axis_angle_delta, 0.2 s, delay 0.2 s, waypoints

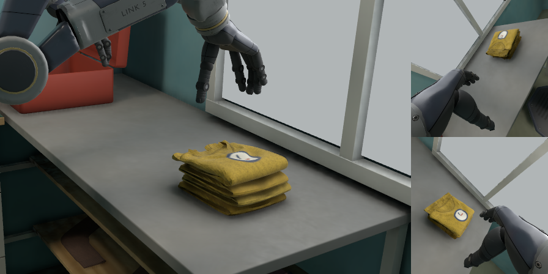R 354 -222 260, 1 0 -100, 96 27 1, 96, tips 15 -12 123, 21 106 124, 4 106 125, -13 107 122, -28 104 102. L 232 190 239, 0 0 -100, -91 41 0, 96, tips 15 12 123, 21 -106 124, 4 -107 126, -13 -106 122, -28 -104 102. Base. Camera -215 -1079 527, 50 80 -33, 86 -51 5

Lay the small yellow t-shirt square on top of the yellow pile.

done
